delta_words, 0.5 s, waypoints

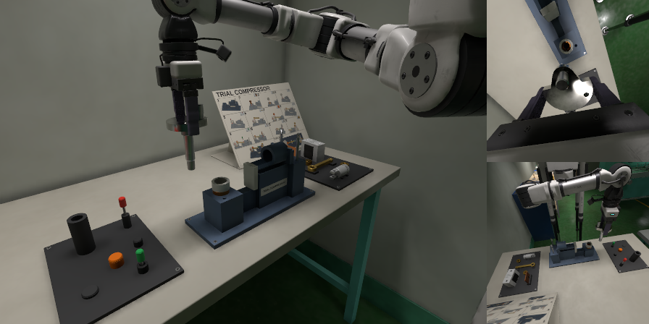R -118 131 532, 0 100 0, 46 0 -89, 81. Base. Camera 382, -1 38 93, 100 2 0

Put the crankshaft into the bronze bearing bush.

R right 61 down 18 away 20 ccw 13 close 12
